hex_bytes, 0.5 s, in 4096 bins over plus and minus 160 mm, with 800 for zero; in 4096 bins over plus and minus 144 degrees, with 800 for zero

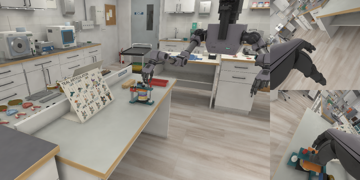R 105 465 1337, -3 100 0, -63 -1 -77, 26, tips 15 26 124, 22 67 125, 5 67 125, -11 40 66, -27 37 59. L 793 436 1094, 0 100 0, 76 0 65, 96, tips 15 10 124, 26 -103 125, 5 -104 125, -11 -40 66, -27 -37 59. Base. Camera 650, 0 37 93, 100 0 0

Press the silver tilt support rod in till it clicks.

7947137B97C6847802BA9800800800800800800800800800800800800800800800800800800800800800000800800800800800800800800800800800800800800800800800800
